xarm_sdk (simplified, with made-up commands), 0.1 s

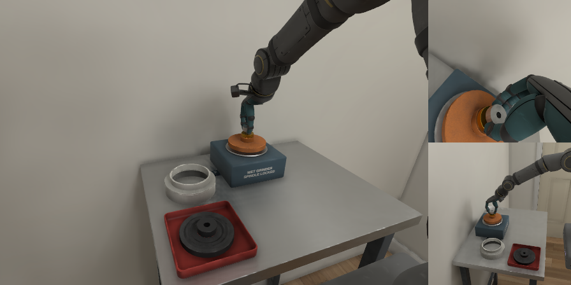R 591 -46 134, -2 1 -100, 97 -23 -2, 23, tips 11 23 104, 18 58 105, 3 58 105. Base. Camera 25 270 374, 85 -33 -41, -35 -94 2
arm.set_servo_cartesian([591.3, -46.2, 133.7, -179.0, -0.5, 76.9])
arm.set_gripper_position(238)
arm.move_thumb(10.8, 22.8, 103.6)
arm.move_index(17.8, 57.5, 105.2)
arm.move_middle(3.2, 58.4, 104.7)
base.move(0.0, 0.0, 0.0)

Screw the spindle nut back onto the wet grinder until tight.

arm.set_servo_cartesian([593.1, -46.5, 135.5, -179.6, -0.1, 40.9])
arm.set_gripper_position(80)
arm.move_thumb(15.4, 37.1, 99.8)
arm.move_index(17.4, 48.2, 102.5)
arm.move_middle(3.7, 52.2, 103.5)
base.move(-0.1, 0.1, 0.0)
